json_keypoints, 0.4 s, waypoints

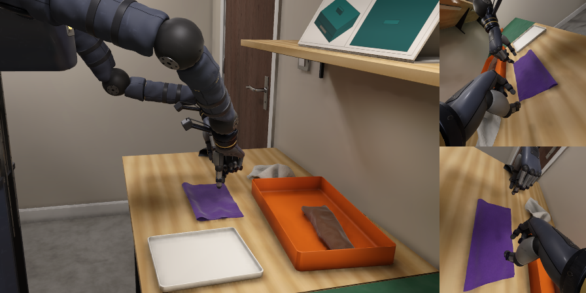R 512 -55 78, -7 -3 -100, 44 90 -6, 19, tips 15 23 124, 15 70 126, 6 44 75, -10 40 66, -21 39 59. L 525 144 85, 2 -20 -98, -11 97 -20, 10, tips 15 -29 124, 15 -65 125, 6 -44 74, -10 -40 66, -22 -39 60. Base. Camera 265 -1173 520, 20 94 -28, 98 -20 2
{"right": {"points": [520.4, -51.2, 197.6, 503.3, -72.6, 79.2, 520.2, -38.0, 76.8], "thumb": [14.7, 23.3, 124.4], "index": [15.4, 69.6, 125.6], "middle": [5.7, 44.1, 74.9], "ring": [-9.9, 39.9, 65.9], "little": [-21.2, 39.0, 59.4]}, "left": {"points": [522.8, 168.2, 202.7, 523.8, 158.3, 82.1, 527.2, 129.2, 88.3], "thumb": [15.2, -29.3, 124.3], "index": [15.2, -64.6, 125.3], "middle": [6.3, -43.8, 74.2], "ring": [-9.9, -40.2, 65.9], "little": [-21.5, -38.9, 59.5]}, "base": [0.0, 0.0, 0.000]}

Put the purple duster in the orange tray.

{"right": {"points": [488.0, -15.5, 164.7, 487.3, -36.0, 44.8, 486.9, 2.7, 44.5], "thumb": [14.8, 23.1, 124.4], "index": [15.1, 70.0, 125.6], "middle": [5.5, 44.1, 74.8], "ring": [-10.0, 39.9, 65.7], "little": [-20.9, 38.9, 59.5]}, "left": {"points": [522.8, 167.9, 202.8, 523.7, 158.0, 82.3, 527.2, 129.1, 88.4], "thumb": [15.2, -29.4, 124.3], "index": [15.5, -64.4, 125.3], "middle": [6.2, -43.6, 73.6], "ring": [-9.9, -40.2, 65.5], "little": [-21.4, -39.4, 59.7]}}
